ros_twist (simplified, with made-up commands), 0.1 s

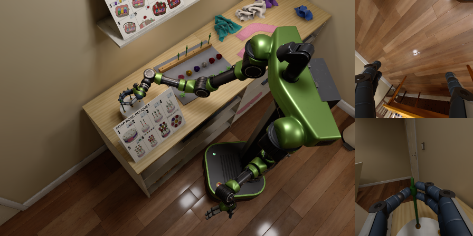R 803 -245 1028, 90 41 -11, 42 -91 -1, 7, tips 0 -13 145, 12 11 146, -12 10 146. L 282 427 804, 33 34 -88, -94 6 -33, 126, tips 0 75 145, 12 -74 147, -12 -74 147. Base. Camera 546 596 2367, -4 -46 -88, -100 8 1

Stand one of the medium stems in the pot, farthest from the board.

right_twist: {linear: {x: 0.001, y: -0.003, z: -0.018}, angular: {x: 0.00, y: 0.00, z: 0.00}}
right_gripper: {position: 0.000}
right_thumb: {thumb_x: 0.000, thumb_y: 0.000, thumb_z: 0.000}
right_index: {index_x: 0.000, index_y: 0.000, index_z: 0.000}
right_middle: {middle_x: 0.000, middle_y: 0.000, middle_z: 0.000}
left_twist: {linear: {x: 0.000, y: 0.000, z: 0.000}, angular: {x: 0.00, y: 0.00, z: 0.00}}
left_gripper: {position: 0.126}
left_thumb: {thumb_x: 0.000, thumb_y: 0.000, thumb_z: 0.000}
left_index: {index_x: 0.000, index_y: 0.000, index_z: 0.000}
left_middle: {middle_x: 0.000, middle_y: 0.000, middle_z: 0.000}
cmd_vel: {linear: {x: 0.000, y: 0.000}, angular: {z: 0.00}}
